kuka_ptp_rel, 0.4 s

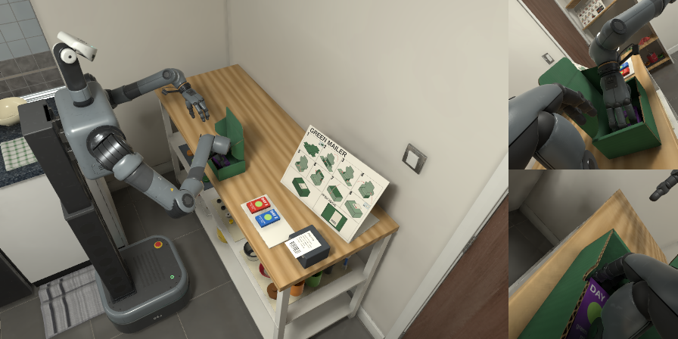R joints 27 32 -45 102 58 -59 -45, 528 -14 878, 22 2 -98, 1 100 2, 96, tips 17 -10 123, 29 105 124, 6 104 125, -17 100 121. L joints 10 44 -6 116 89 -70 -43, 513 168 1019, 11 -33 -94, -30 89 -35, 83, tips 17 3 124, 28 -96 124, 6 -96 125, -13 -40 66. Torso joints 745. Base. Camera 48 -1223 2113, 34 62 -71, 87 -48 0

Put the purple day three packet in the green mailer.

R: PTP_REL {A1 0.61, A2 3.46, A3 3.51, A4 9.18, A5 1.31, A6 -6.12, A7 5.31}
R: SET_thumb({thumb_x -0.2, thumb_y -1.3, thumb_z -1.0})
R: SET_middle({middle_x 0.0, middle_y 1.5, middle_z 0.0})
R: SET_ring({ring_x -1.3, ring_y 5.8, ring_z 0.0})
L: PTP_REL {A1 -0.03, A2 0.03, A3 0.04, A4 0.12, A5 0.00, A6 -0.01, A7 0.09}
L: GRIP(83.0)
